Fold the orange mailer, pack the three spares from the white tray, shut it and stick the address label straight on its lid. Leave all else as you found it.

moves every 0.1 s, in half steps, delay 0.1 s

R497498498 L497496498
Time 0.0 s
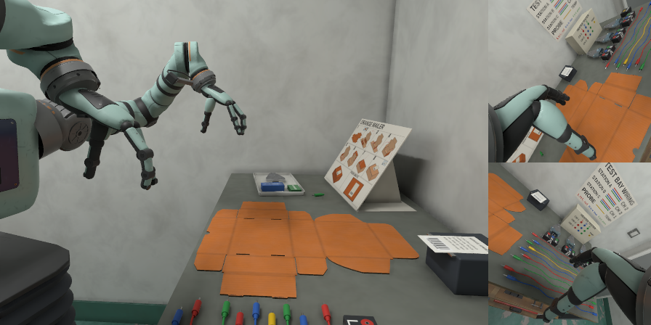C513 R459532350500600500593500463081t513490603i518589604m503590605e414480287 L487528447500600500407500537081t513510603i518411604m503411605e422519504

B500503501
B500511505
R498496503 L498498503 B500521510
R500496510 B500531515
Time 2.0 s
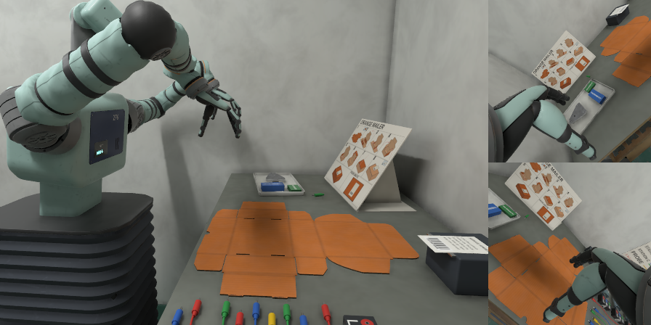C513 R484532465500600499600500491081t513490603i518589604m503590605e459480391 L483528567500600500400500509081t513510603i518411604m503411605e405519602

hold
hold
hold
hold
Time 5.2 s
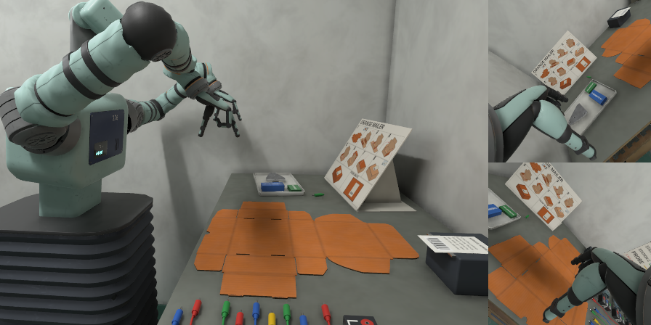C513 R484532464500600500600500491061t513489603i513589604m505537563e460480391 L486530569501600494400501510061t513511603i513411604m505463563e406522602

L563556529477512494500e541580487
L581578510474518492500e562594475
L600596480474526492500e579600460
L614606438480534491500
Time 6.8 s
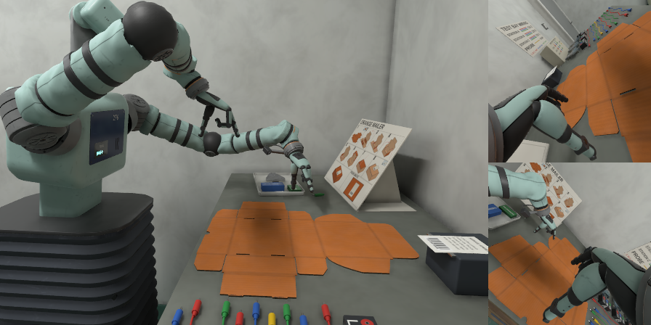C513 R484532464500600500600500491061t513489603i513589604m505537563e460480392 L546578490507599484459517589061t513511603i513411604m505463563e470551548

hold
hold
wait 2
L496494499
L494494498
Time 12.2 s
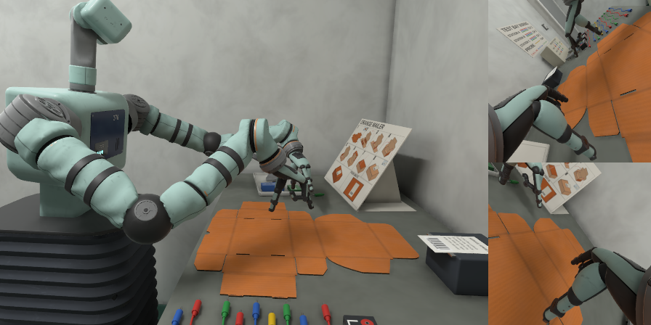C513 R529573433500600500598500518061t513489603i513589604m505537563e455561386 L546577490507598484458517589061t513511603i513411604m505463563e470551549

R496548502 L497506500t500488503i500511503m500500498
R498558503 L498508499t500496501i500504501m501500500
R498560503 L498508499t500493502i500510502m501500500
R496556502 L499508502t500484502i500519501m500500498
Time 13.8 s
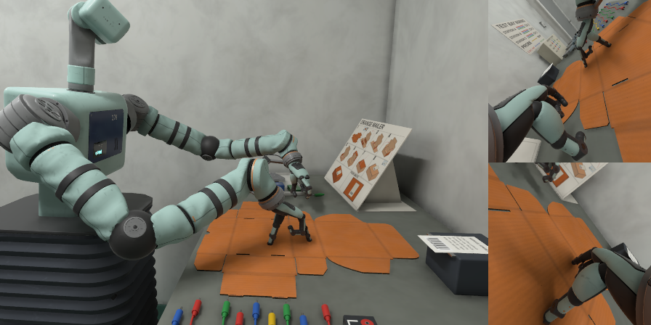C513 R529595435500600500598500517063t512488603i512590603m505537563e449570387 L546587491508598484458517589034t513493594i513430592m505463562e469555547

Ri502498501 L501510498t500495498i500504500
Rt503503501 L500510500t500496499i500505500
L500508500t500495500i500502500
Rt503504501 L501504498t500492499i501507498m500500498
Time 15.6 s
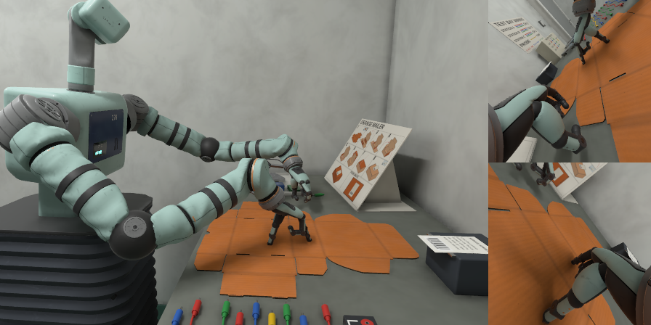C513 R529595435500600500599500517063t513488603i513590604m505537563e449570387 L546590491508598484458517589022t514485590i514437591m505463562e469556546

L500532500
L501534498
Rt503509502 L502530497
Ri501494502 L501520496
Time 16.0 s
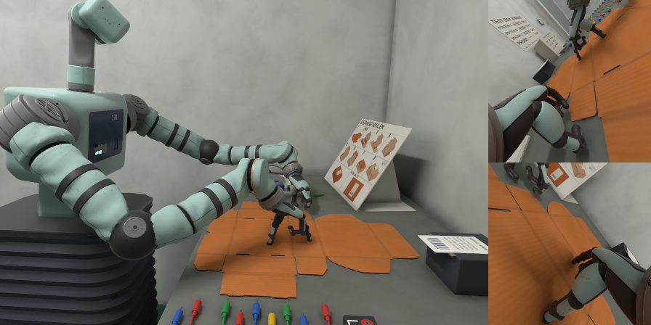C513 R529595435500600500598500517063t513488603i513590603m505537563e449570387 L546596491508598484458517589022t514485590i514437591m505463562e468558545

Rt503507501 L499508494
Rt502506501i501491503 L500504490
Ri501489503 L500504483t500500501
Rt503505500i501487503 L500502478
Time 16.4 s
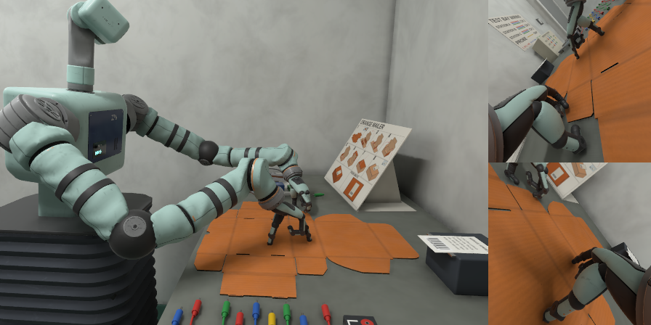C513 R529595435500600500598500517063t513489603i513591603m505537563e449569387 L546598489508599485458517589022t513485590i514437591m505463562e468559543

Ri501486504 L499498477t501500501
Ri501485504 L499482484
Ri501484504 L498464486
L498454482t503498500
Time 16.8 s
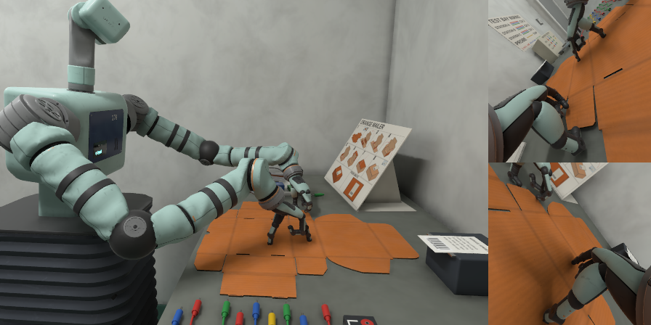C513 R529595435500600500598500517062t513488602i512589603m505537563e449570387 L546594487508599485458517589024t511486592i514437591m505463562e469558543

R497520498 L497454473t503497499
Rt503506502 L498458464t504497499
L497464459t505496498
Ri502485504 L496474453t505495499
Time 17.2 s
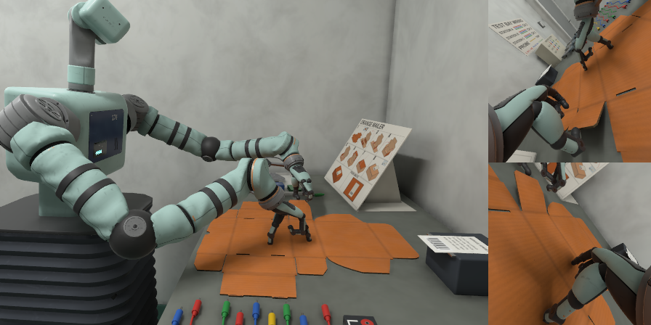C513 R529595435501600500598499517062t512488602i512588604m505537563e449570387 L545585482508599485459517589024t511487590i514437591m505463562e471554542

L497484449t505495499
Ri503486503 L495498445t505496500
L496510443
Rt503506501 L497524442t504500501
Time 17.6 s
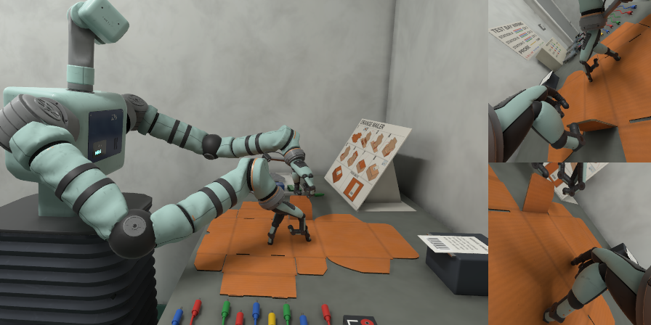C513 R529595435501600500599499517061t513489602i513588604m505537563e449569387 L544581471508599485459517589016t515479588i514437591m505463562e473552536

Rt503505501 L496532439t503504503
L497530442t501505502
Rt502505501 L495530448t499504502
L495542455t498503501
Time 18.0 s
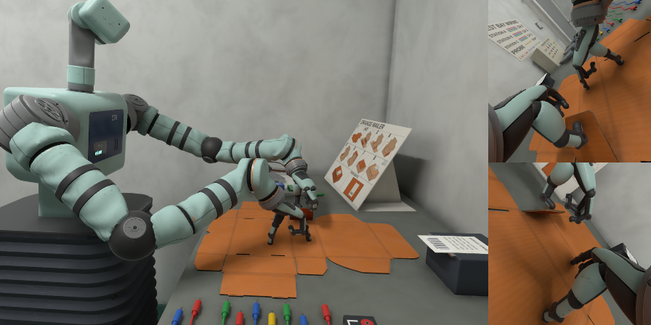C513 R529595435501600500598499517061t514488602i514587604m505537563e449570387 L544588458507599485459517589021t517484591i514437591m505463562e473554527

L496542468t498502501
Rt501506501 L500506497t498501500
Ri501487503 L503464524t498500500
L503452544t498500499
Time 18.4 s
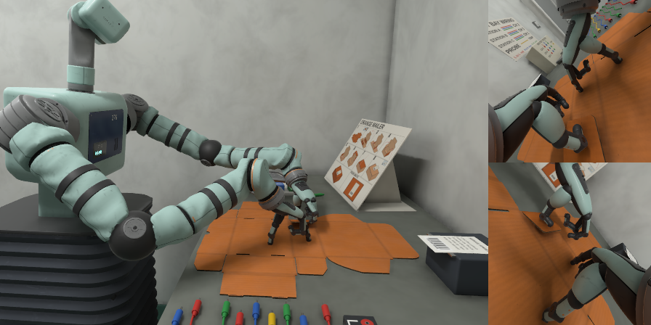C513 R529595435501600500598499517061t514489602i514587604m505537563e449570387 L543591456508599485458517589023t515485591i514437591m505463562e472556524

Ri500487503 L504460554
L506464558
Rt501506501 L498466555t500499500
Ri501486503 L461480546
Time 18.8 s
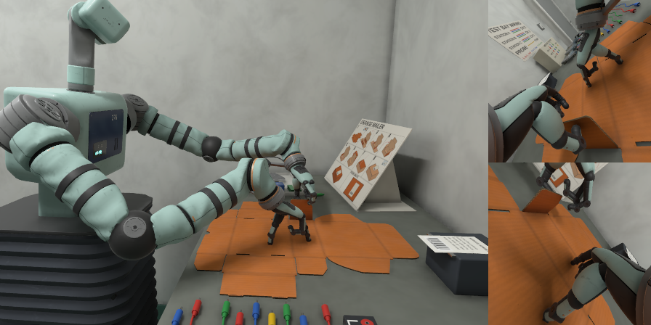C513 R529595435501600500598499517061t513489602i513588604m505537563e449570387 L544582468508598484458517589023t513485590i514437591m505463562e473554533

L420498537
Rt501506501 L402506536
L399510537
L402514539
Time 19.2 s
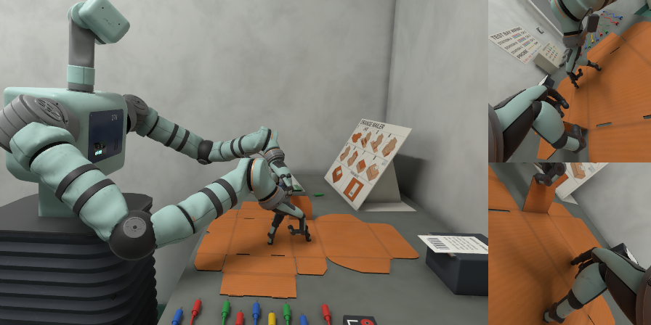C513 R529595435501600500598499517061t513489602i513587604m505537563e449570387 L527581477509598485458518589022t513485591i514437591m505463562e465559550

Rt501506501 L406520544
L408526548
L411532550
L414534552
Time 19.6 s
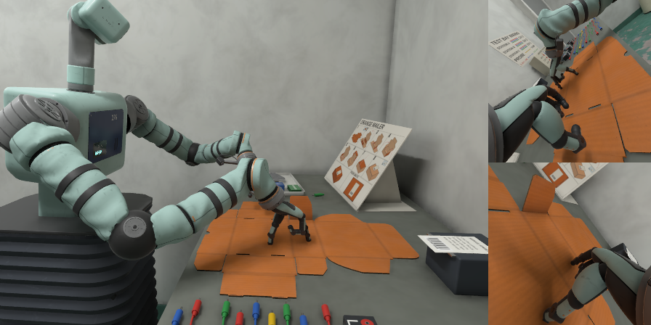C513 R529595435501600500598499517061t513489602i513587604m505537563e449570387 L506586487509598485458518589022t513485591i514437591m505463562e451565567

L420532549
L449520530
hold
hold
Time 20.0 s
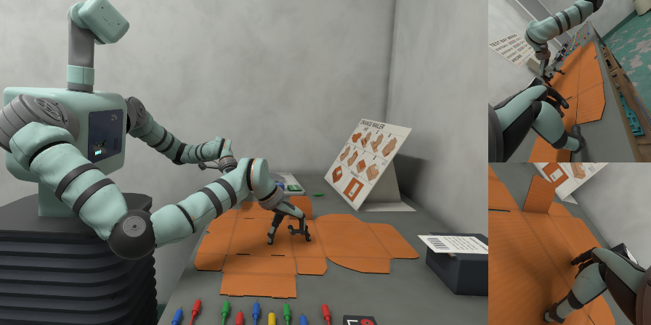C513 R529595435501600500599499517061t513489602i513587604m505537563e449570387 L492591496508598484458518589022t513485591i514437591m505463562e436566579

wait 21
Ri502487503
hold
hold
hold
hold
hold
hold
hold
hold
hold
hold
hold
hold
hold
hold
hold
hold
hold
hold
hold
L500522497
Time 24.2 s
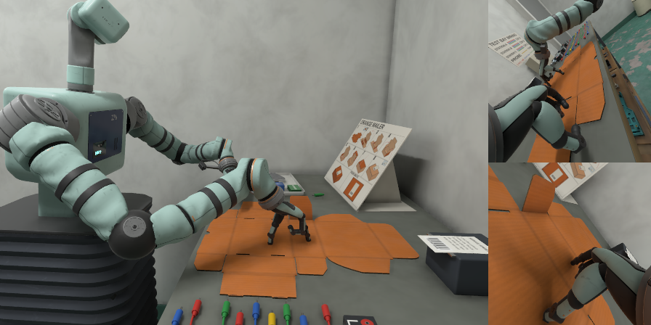C513 R529595435501600500599499517061t513489602i513587604m505537563e449570387 L492592496508598484458517589022t513485591i514437591m505463562e436566579

L500542497
L500532497
L501514496
L499504487
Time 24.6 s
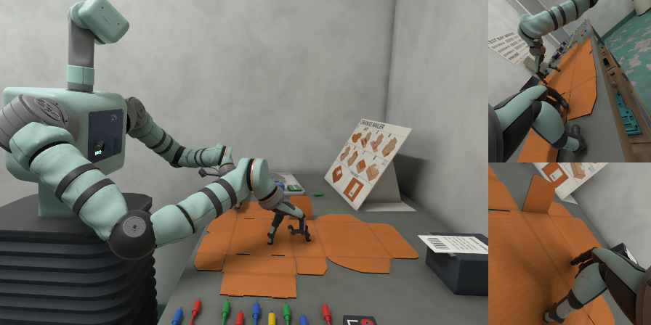C513 R529595435501600500599499517061t513489602i513587604m505537563e449570387 L492598495508598484458517589022t513485590i514437591m505463562e434569577

L499504480
L500502478e504516483
L500498478
L500482483
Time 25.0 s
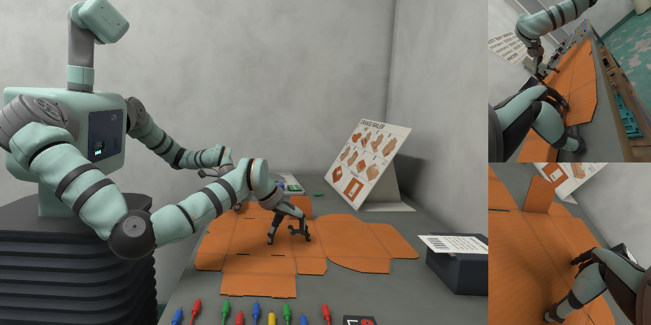C513 R529595435501600500599499517061t513489602i513587604m505537563e449570387 L492598492508599485458517589023t512485590i514437591m505463562e435571575

L499464487t502499501
L498454482
Ri502487503 L498454474t504498499
L499458467t505497498
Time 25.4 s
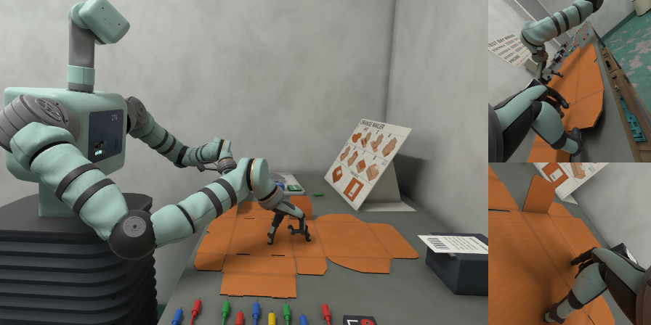C513 R529595435501600500599499517061t512489602i513587604m505537563e449570387 L492590490508599485459517589025t511487592i514437591m505463562e438568575

L498464462t505496498
L496472453t505495498
Rt502506501 L497482449t505496499
L496496446t506496500
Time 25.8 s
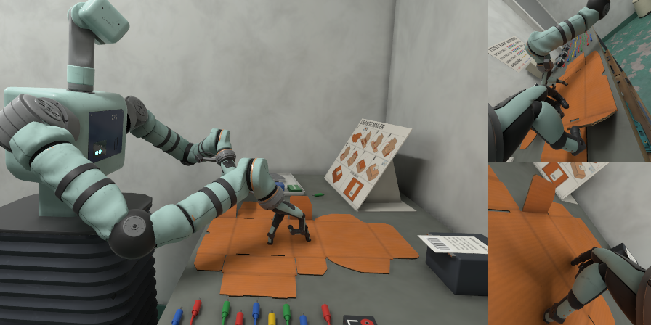C513 R529595435501600500599499517061t512489602i513587604m505537563e449570387 L491582482508599485459517589021t513484589i514437591m505463562e448565570

L497510444e514526456
Rt502505501 L497522442t504501502
Rt502505501 L496530439t502505503
L495528441t500505502
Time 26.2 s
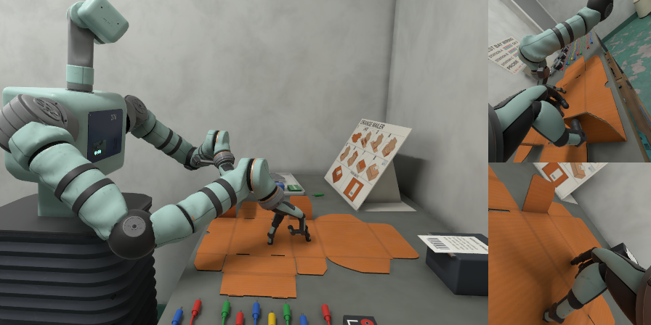C513 R529595435501600500598499517061t513489602i513587604m505537563e449570387 L490585469507599485459517589019t517482590i514437591m505463562e452570560

L496532446t499504502
L495542455t498503501
L496540468t497502501
L501504496
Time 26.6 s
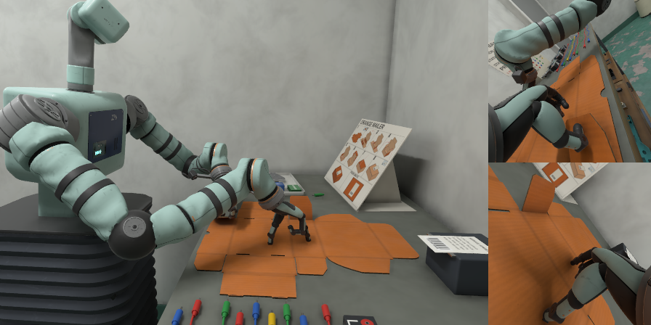C513 R529595435501600500598499517061t513489602i513587604m505537563e449570387 L489593459507599485458517589023t516485591i514437591m505463562e451575551

L503466524t498501500
L505454542t498500500
L507458553t499500499e499476543
L507464556t500499499
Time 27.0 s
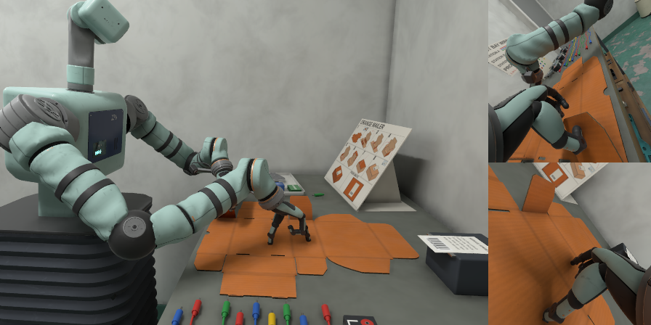C513 R529595435501600500598499517061t513489602i513587604m505537563e449570387 L490586466508598485458517589023t513486591i514437591m505463562e452572556

L510466556
L534464556t500499500
L559466558
Ri501487503 L567480561
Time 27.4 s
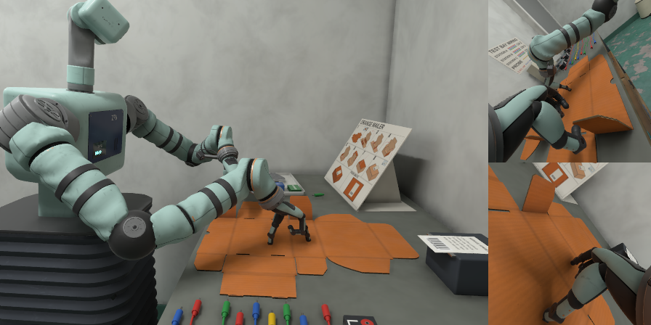C513 R529595435501600500598499517061t513489602i513587604m505537563e449570387 L497577481508598484458517589022t513485591i514437591m505463562e452563568

L565496565e492482521
L558516570e483498517
L552532573
L548544575
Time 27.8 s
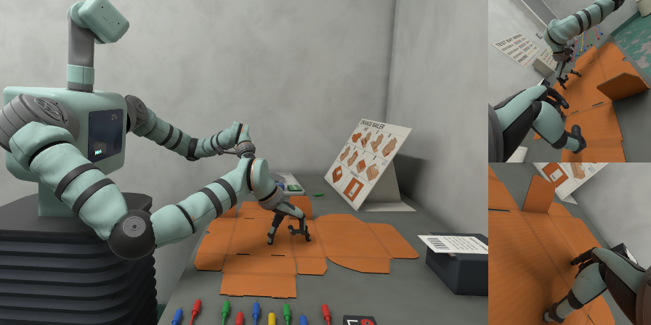C513 R529595435501600500598499517061t513489602i513587604m505537563e449569387 L509579494507598484459518589022t513485591i514437591m505463562e450560572

L546546574
L546546574
L544542570
L527526541
